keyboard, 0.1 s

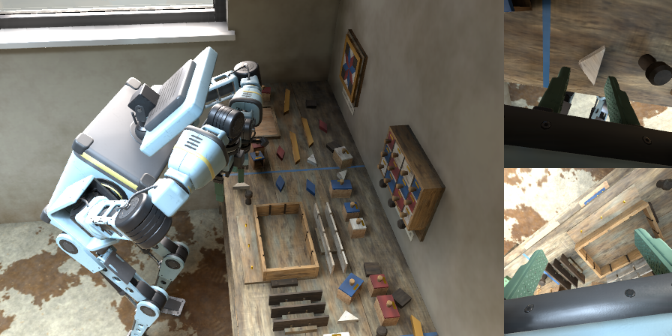R -50 897 919, 0 100 0, 27 0 96, 110. L -18 1150 1219, 0 100 1, 7 1 -100, 44. Base. Camera 1211, 1 68 74, 100 -2 0

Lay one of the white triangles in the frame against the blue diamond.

L> f1
